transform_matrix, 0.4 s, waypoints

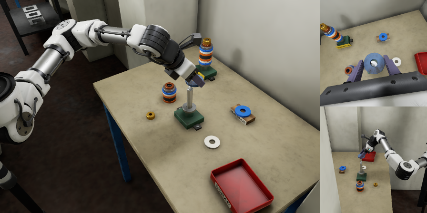R 770 -124 217, 61 -7 -79, -11 -99 0, 57. Base. Camera 307 -588 716, 41 59 -69, 80 -60 -4
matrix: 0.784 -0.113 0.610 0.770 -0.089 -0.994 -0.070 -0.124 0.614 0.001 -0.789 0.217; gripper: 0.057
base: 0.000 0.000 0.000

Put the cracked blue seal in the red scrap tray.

matrix: 0.782 -0.112 0.613 0.736 -0.089 -0.994 -0.068 -0.264 0.616 -0.001 -0.787 0.172; gripper: 0.047
